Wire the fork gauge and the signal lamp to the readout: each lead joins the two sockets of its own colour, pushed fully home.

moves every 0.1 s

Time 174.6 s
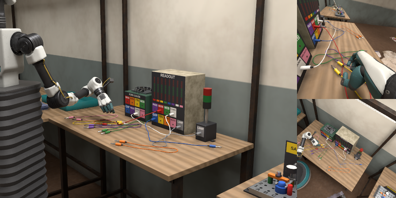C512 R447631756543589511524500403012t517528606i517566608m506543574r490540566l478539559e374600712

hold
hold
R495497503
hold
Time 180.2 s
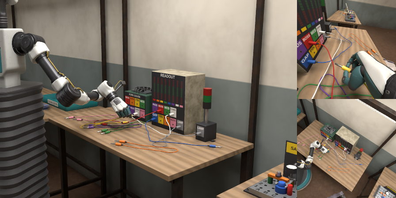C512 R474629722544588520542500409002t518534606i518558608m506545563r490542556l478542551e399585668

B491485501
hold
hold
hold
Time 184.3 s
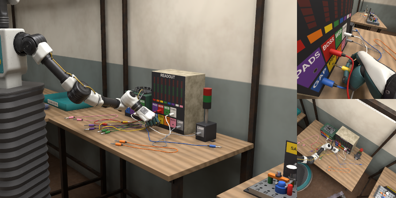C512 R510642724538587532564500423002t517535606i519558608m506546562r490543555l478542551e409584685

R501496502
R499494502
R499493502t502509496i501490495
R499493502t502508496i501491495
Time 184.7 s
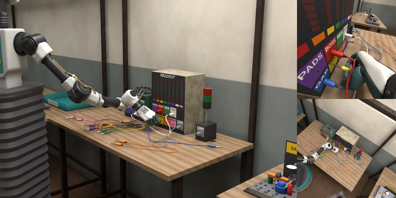C512 R510641725538587531564500423002t516535606i519558608m506546562r490543555l478542551e409583685

R499493503t502510496i502489494
R499494503t502512495i502488493
R501496503t503514493i503486491
R503498502t502511495i502488494
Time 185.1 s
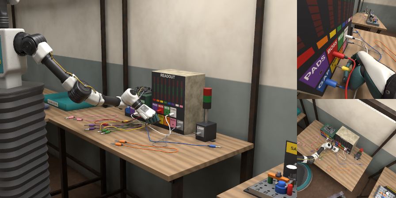C512 R511639726538587531564500423002t516535606i518557608m506546562r490543555l478542551e409583685

R503499502t502508497i502491496
hold
Ri502491495
hold
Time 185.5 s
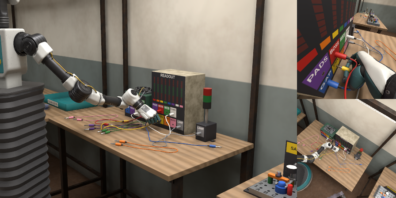C512 R512639726538587531564500423002t516534606i519557609m506546562r490543555l478542551e410583687

hold
R498498499500500501500
R499498500t502512494i502488493m500499501
R500497502501500499500t503514493i503486491
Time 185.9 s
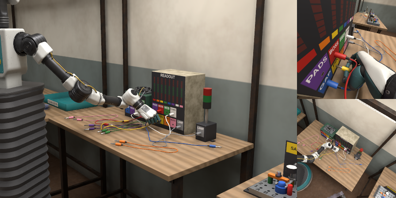C512 R512639726537587532564500423001t516535606i519557609m506545563r490543555l478542551e410583687

R501497504502501498500
R503498505503502497500
R505498507504503496500t503515492i503485491
R506498509504503495500t504518490i504483489
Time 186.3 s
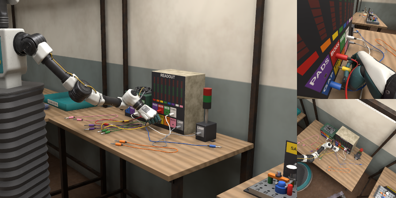C512 R513639728543584534562501421001t516535606i518557608m506545563r490543555l478542551e409583689

R507498510504503495500t504521488i504480486
R508498511503502496500t505523486i505478484
R510497512502501497500t506525484i506476482
R511497514t507527482i506474479
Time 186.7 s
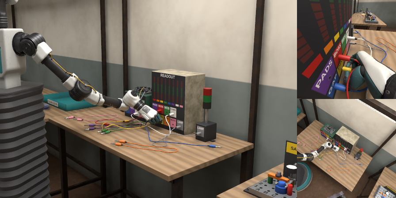C512 R516639730548580535559500419001t514535605i518557608m506545563r490543555l478542551e409583695

R510498513
R508498512
R508497512i506474480
hold
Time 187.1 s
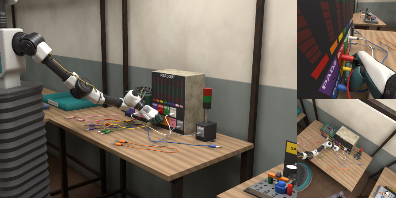C512 R517639731548580535558500419000t513536605i518558608m506545563r490543555l478542551e410582700

hold
R503497505
R499497501t508521488i505479485m500500501r500499502l500499501
R498497500500499500500t506507498i502492494m500499506r500499504l501498505
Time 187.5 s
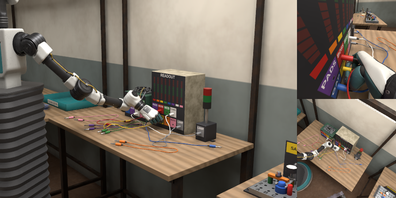C512 R517639731548580535559500419000t513536605i518558608m506544564r490542557l478541551e410583697

Rt505495502i500506499m500499509r500498508
R499498503t504491503i499509500m500501507r500499506l501498507
Rt503491503i498509501m500500503l500499504
Rt502493501i499505500m500500503r499500504
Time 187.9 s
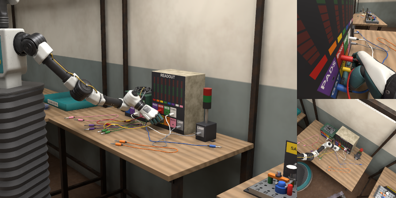C512 R517639731549580536559500419010t517530607i517567608m506544571r490541563l479539558e410583695

Rt502494500i500501500m500500504r499500505l500500501
Rt501494499i500499500m500500504r500500505
Rm500501505r500500504
Rt500494501m500501505r500500503
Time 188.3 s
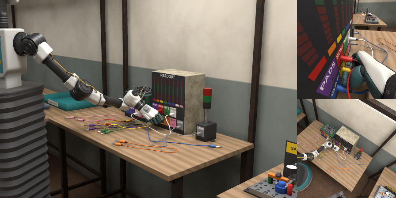C512 R517638730549580535559500419011t519529605i517567608m506543573r490540567l478539559e410583695

R497499501t499494500
R489495494m499500504
R479490485
R470484477500500500500t497496501m500500499r500500499
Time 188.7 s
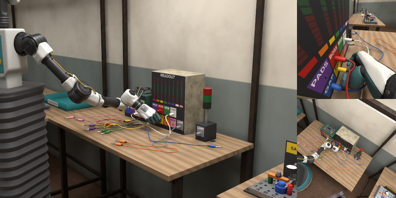C512 R512636727548580536559500419016t518524605i517566608m506543577r490540569l479539559e409584686

R466481472t498500501m500500498r500500498
R464478473t499504500
R464475476t500504500m500500498r500500498
R464477486499501501500t501503501
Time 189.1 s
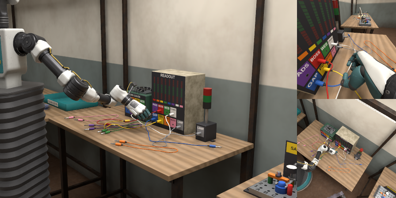C512 R497627716549580536559500419013t517527606i517566608m506544575r490540567l479539559e410574659

R462487511498505503500
R460496535498508504500
R460501551498509505500
R463504554497509505500
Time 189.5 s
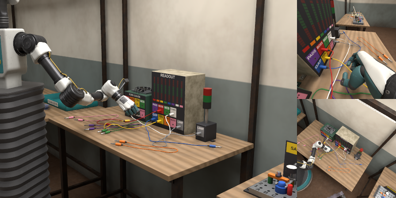C512 R481626729548583528550501413012t518528607i517566608m506544574r490540566l479539559e403585667

R464505555497509505500
R465506553497509505500
R466506552498508505500
R468508549498508504500
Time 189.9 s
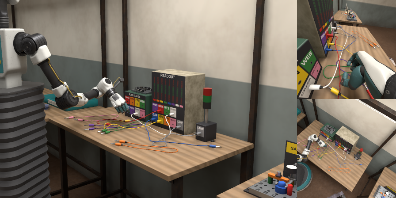C512 R467629751544588519538500408012t518528607i517566608m506544574r490540566l479539559e389597699

R476513542499507503500
R486517531499506503500
R496516517
R502512505
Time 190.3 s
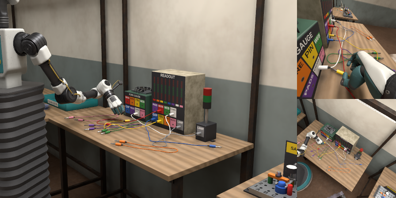C512 R462636763543589514532500405012t518528607i517566608m506544574r490540566l479539559e383595718

R503507499
R501502499
hold
hold
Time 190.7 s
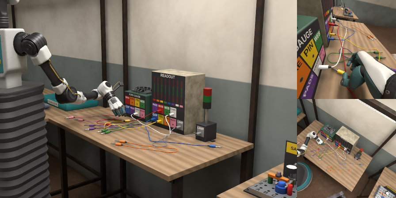C512 R463638763543589515532500405012t518528607i517566608m506544574r490540566l479539559e384594718

R507503502500495499500
R514509504500490499500
R513516504500491500500
R507521502500495500500
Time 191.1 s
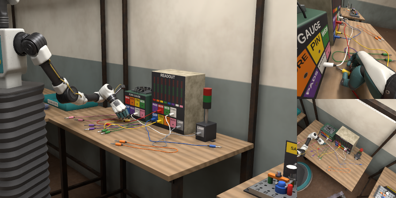C512 R468643764541589519542500409012t518528607i517566608m506544574r490540566l479539559e385594718

R501519501
R499512500
R498505500
Rm500500501
